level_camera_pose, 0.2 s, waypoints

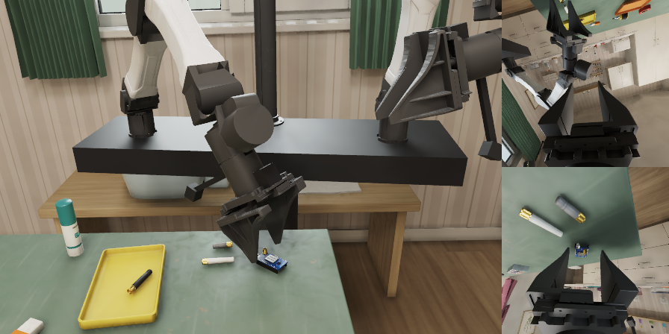R 6 389 552, 44 83 -34, 65 -2 76, 57. L 182 180 547, -97 22 -12, 8 -17 -98, 44. Camera 410, -1 41 91, 100 4 0
R501597388544583466565498576057 L545545387403522488508483402044

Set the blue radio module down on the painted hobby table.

R496571388545582465564498577065 L546545387403522488508483402044
